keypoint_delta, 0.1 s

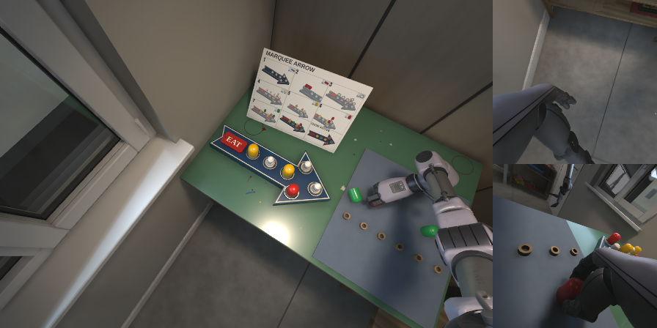R 505 889 194, 0 100 0, -98 0 -22, 33, tips 15 23 124, 23 70 125, 5 71 125, -11 40 64, -27 37 58. L -159 1074 -440, 30 61 -73, 20 -79 -58, 96, tips 15 12 123, 26 -105 124, 5 -106 125, -16 -106 122, -40 -102 103. Base. Camera 1733, 0 93 36, 100 0 0

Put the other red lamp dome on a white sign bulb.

R499494501485501496515501502t504531489i499483496m500484494r500500497l500500498 L500500500500500500500500500t500500500i500500500m500500500 B500500500
